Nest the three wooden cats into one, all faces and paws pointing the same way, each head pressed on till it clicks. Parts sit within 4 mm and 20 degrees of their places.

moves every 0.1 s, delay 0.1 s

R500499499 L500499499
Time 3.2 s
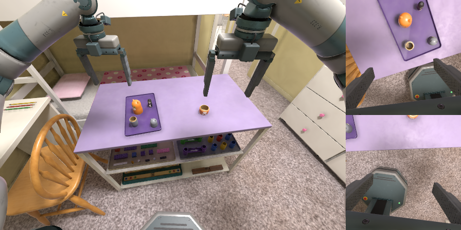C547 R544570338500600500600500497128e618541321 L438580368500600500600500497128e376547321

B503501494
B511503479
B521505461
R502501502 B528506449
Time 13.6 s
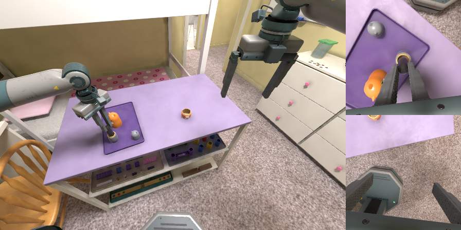C547 R559571338500600500600500497128e633530306 L423627346500600500461500408021e352561298

L500524499
L501521499
L501518499e502506502
L500512499e502504502
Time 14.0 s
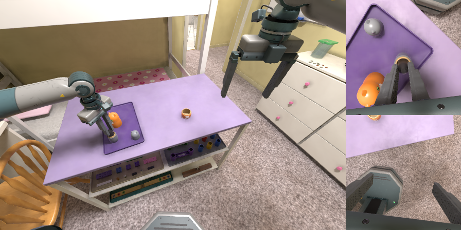C547 R559571338500600500600500497128e633530306 L423634346500600500462500407021e353565297

L500507499500500500521e501500502
Le502501502
hold
hold
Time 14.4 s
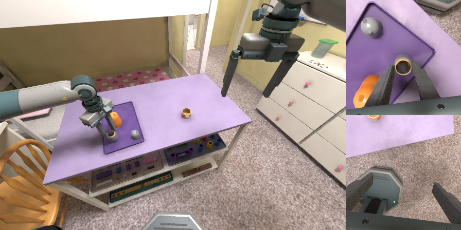C547 R559570338500600500600500497128e633529306 L423636346500600500462500407042e353564298

hold
hold
L500492499501505500500
L502483499501512500500
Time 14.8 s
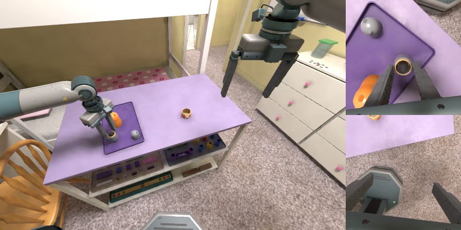C547 R559571338500600500600500497128e633530306 L423636346500600500462500408042e353564298

L507469501501526500500
L516462502500539500516
L533469505500551500500
L548484507500558501500e531493539
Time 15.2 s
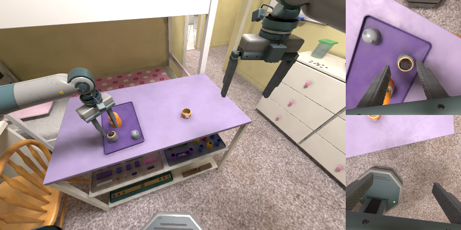C547 R559571338500600500600500497128e633530306 L427626347500600501431501428058e355561301

L559505509500558501500
L560519510500555501500
L550524508500543500500
L536522504500531500500
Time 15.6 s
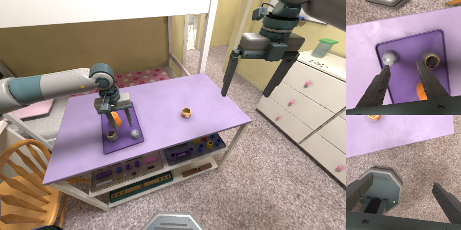C547 R559570338500600500600500497128e633529306 L445629349499600500402499481058e368562315

L520513502500517499500
L510506500
hold
hold
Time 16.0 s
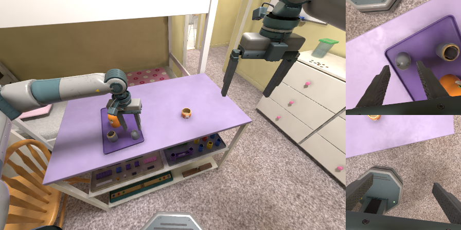C547 R559570338500600500600500497128e633529306 L450633350500600500400500496058e372564318

hold
L500500499500503500500
L499503499500506500500
L499509499500509500500
L499515499501509500500
